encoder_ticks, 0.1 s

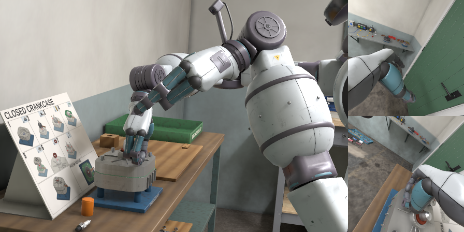R joints 113 26 -89 97 99 -55 -21, 678 132 983, 0 -1 -100, 3 100 -1, 0, tips 24 45 133, 27 71 136, 9 55 93. L joints 37 55 33 139 25 -115 108, 532 589 1232, 79 5 -61, 9 -100 4, 68, tips 21 2 153, 21 -118 155, 9 -54 93. Torso joints 439. Base. Camera 272 1553 1380, 21 -96 -17, -97 -23 7
3335,2342,1038,3147,3175,1419,1805,0,24,45,133,27,71,136,9,55,93,2472,2679,2424,3625,2329,734,3273,68,21,2,153,21,-118,155,9,-54,93,439,0,0,2048

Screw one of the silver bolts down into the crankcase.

3370,2364,986,3218,3011,1484,2123,0,25,47,131,28,65,134,9,55,90,2472,2679,2422,3625,2328,734,3274,68,21,2,153,21,-118,154,9,-54,93,439,0,0,2048
